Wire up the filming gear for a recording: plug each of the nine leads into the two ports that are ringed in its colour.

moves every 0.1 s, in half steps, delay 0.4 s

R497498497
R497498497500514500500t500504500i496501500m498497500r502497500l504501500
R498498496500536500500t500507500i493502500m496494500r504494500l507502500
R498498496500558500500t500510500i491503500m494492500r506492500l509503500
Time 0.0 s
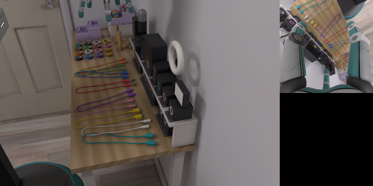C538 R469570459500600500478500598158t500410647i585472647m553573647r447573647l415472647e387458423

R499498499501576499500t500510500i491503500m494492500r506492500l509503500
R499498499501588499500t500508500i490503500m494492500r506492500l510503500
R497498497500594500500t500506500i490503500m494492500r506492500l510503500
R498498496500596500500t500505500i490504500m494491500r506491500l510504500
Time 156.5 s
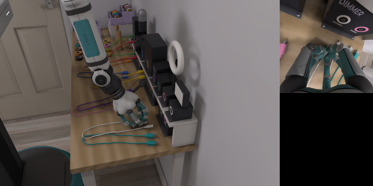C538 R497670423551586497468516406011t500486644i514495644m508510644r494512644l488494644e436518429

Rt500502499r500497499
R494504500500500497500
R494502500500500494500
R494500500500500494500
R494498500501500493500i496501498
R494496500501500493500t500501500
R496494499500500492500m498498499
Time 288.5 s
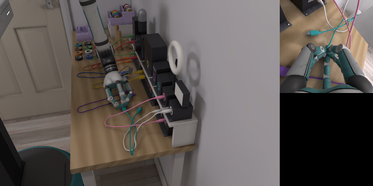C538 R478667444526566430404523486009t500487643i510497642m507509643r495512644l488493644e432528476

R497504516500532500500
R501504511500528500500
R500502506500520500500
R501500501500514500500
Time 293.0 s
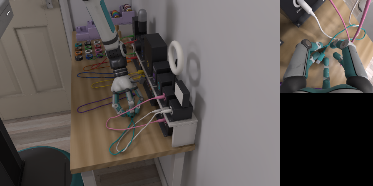C538 R486666431520584449402517490043t500470647i528491646m517524646r482524646l472491647e436519457

R497504503t500505500i496501500r501497501l504502500
R499504501t500505500i495501500m497496500r501497501l504502500
Rt500505500i496501500m497496500r497500500l498501500
R499502499t500501500i499500500m499499500r498498500l500501500
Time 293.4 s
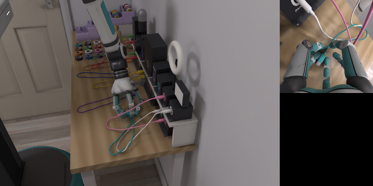C538 R486668431520584449402517490036t500475647i525492647m515521647r486521646l477492646e436521456

Rt500503498i496502497m497496497r501495498l504503498
Rt500506496i491503495m495493495r504490496l509505496
Rt500509495i488504493m493490493r506487494l513506493
Rt500507496i490503495m494492495r506488494l512507493
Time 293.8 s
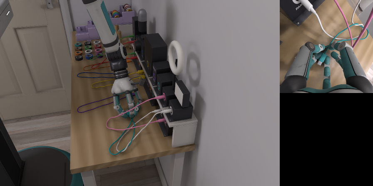C538 R486668432520584449402517490027t500480647i521493647m513517647r488520646l479492646e436521457

R499494499t500504498
R499490499r502489495l508508495
R494488503
R490486508t500503499
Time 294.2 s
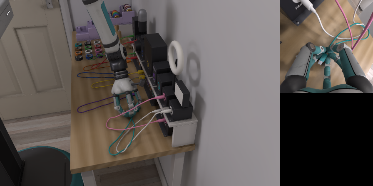C538 R486669432520584449402517490012t500487642i511496641m507509641r494516644l486490644e436522457

R488488516500502500500
R484490523500506500500m497496498l508508495
R481490534500508500500r502489495
R477492541500508500500i496502499l509508495
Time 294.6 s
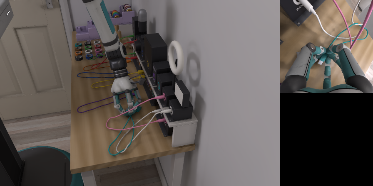C538 R486666433520584449402517490012t500487642i510496641m507509641r494516644l486490643e436519457

R474496549500508500500
R474496552500510500500
R479498554501510501500
R482498553501508501500
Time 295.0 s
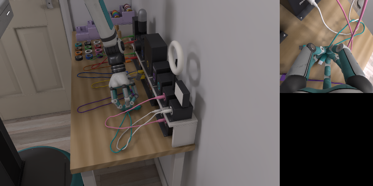C538 R482665440517584448402517495011t500487643i510496641m507509641r494516644l486490644e434518463

R483498549500506500500l508508495
R485498546500506500500i497501498
R488500540m498497498r502489496
R490500534i498501498r502490496
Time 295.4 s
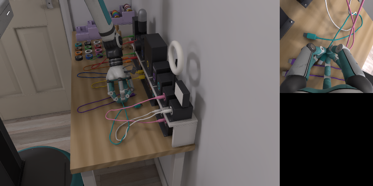C538 R477664452513584447401517502012t500487643i510496642m507509642r494516644l487490644e431518471

R493498526l507508495
R495496517t500502499r501490495
R496498507i498501499m498498499l507508496
hold
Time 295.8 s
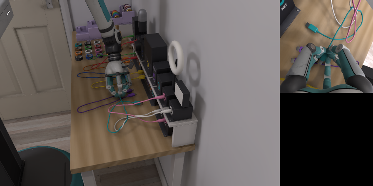C538 R474665462512584447402517504012t500487643i510496642m507509642r494516644l486490644e429519478

hold
Ri498501499r501490496
Rt500501499i499501499r500491496l506507496
Rt500501500i500501500m499499500r500492497
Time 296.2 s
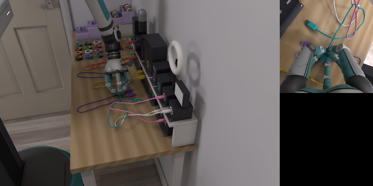C538 R474665464512584447402517504012t500487643i510496642m507509642r494516644l486490644e428519479

Rl505507497
Rt500501500
Rt500500499i501500500m499500499r499493497l504507497
Rt500498500i503499501m501502500r498495498l502506498
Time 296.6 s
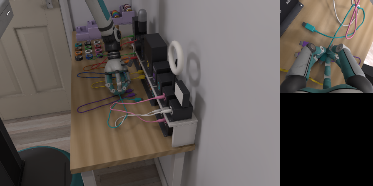C538 R474665464512584447402517504012t500487643i511496642m507509642r494516644l486490644e428519479

Rt500497501i504499502m502503501r497496499l500505499
Rt500499501i501500501m500501501r498494498l502506498
Rt500504499i495502498m497496498r501490496l507508495
Rt500506497i492503496m495494496r503488494l510508494
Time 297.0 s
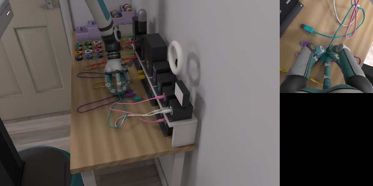C538 R474665464512584447402517504014t500486643i512496642m508510642r494517644l486490645e428519479

Rt500495503i506498504m504505504r496500503l496502503
Rt500493504m505507505r495500503l494503503
Rm505508505r494500503
Rt500498501i503499501m502503502r495497501l496505501
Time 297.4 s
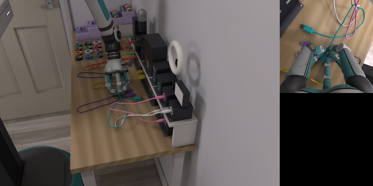C538 R474665464512584447402517504012t500487643i511496642m507510642r494517644l486490644e428519479

Rm500500499r495496500l498505500
Rm499499499l499506499
Rr498495499l501506499
Rr499494498l502506498
